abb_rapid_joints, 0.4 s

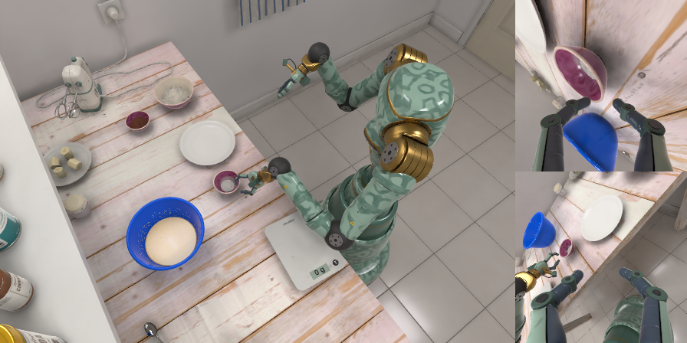R joints 24 13 2 134 41 -105 122, 395 -122 184, 59 45 -67, 10 -86 -50, 36, tips 0 -24 96, 0 23 97. L joints 27 34 -33 111 9 -78 12, 467 183 56, 69 12 -72, -67 49 -56, 22, tips 0 17 96, 0 -16 96. Torso joints 365. Camera 307 690 1049, 10 -50 -86, -98 -20 0
T_ROB_R: MoveAbsJ [24.2,12.8,1.8,134.2,41.2,-105.2,121.9], vmax, fine, tool0;
T_ROB_R: g_MoveTo 36.3;
T_ROB_R: Set_thumb [0.0,-23.8,96.1];
T_ROB_R: Set_index [0.0,23.4,96.9];
T_ROB_L: MoveAbsJ [26.7,34.0,-32.6,111.0,8.8,-78.3,12.0], vmax, fine, tool0;
T_ROB_L: g_MoveTo 21.8;
T_ROB_L: Set_thumb [0.0,17.1,95.7];
T_ROB_L: Set_index [0.0,-15.6,95.7];
Set_torso [364.6];

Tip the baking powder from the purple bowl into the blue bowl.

T_ROB_R: MoveAbsJ [24.2,12.8,1.8,134.2,41.2,-105.2,121.8], vmax, fine, tool0;
T_ROB_R: g_MoveTo 36.4;
T_ROB_R: Set_thumb [0.0,-23.1,96.2];
T_ROB_R: Set_index [0.0,22.9,96.5];
T_ROB_L: MoveAbsJ [26.9,32.2,-33.6,104.3,7.3,-72.6,11.6], vmax, fine, tool0;
T_ROB_L: g_MoveTo 9.9;
T_ROB_L: Set_thumb [0.0,11.1,96.4];
T_ROB_L: Set_index [0.0,-9.8,97.2];
